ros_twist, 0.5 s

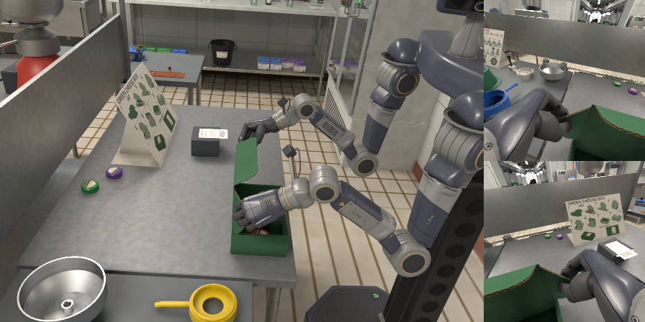R 547 -141 187, 42 52 -74, 80 -60 3, 0, tips 15 39 124, 20 52 124, 4 51 125, -13 51 122, -28 50 109. L 566 166 187, 36 -56 -74, -86 -51 -3, 0, tips 15 -38 124, 21 -50 125, 3 -51 126, -13 -51 122, -28 -49 109. Base. Camera 628 972 840, -6 -85 -53, -100 3 6

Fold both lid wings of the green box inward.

right_twist: {linear: {x: -0.037, y: 0.060, z: -0.002}, angular: {x: 0.01, y: -0.01, z: -0.71}}
right_gripper: {position: 0.001}
right_thumb: {thumb_x: 0.000, thumb_y: 0.000, thumb_z: 0.000}
right_index: {index_x: 0.000, index_y: 0.000, index_z: 0.000}
right_middle: {middle_x: 0.000, middle_y: 0.000, middle_z: 0.000}
right_ring: {ring_x: 0.000, ring_y: 0.003, ring_z: 0.000}
right_little: {little_x: 0.000, little_y: 0.000, little_z: 0.000}
left_twist: {linear: {x: -0.045, y: -0.055, z: -0.001}, angular: {x: -0.02, y: -0.01, z: 0.71}}
left_gripper: {position: 0.000}
left_thumb: {thumb_x: 0.000, thumb_y: 0.000, thumb_z: 0.000}
left_index: {index_x: 0.000, index_y: 0.000, index_z: 0.000}
left_middle: {middle_x: 0.000, middle_y: 0.000, middle_z: 0.000}
left_ring: {ring_x: 0.000, ring_y: 0.000, ring_z: 0.000}
left_little: {little_x: 0.000, little_y: 0.000, little_z: 0.000}
cmd_vel: {linear: {x: 0.000, y: 0.000}, angular: {z: 0.000}}
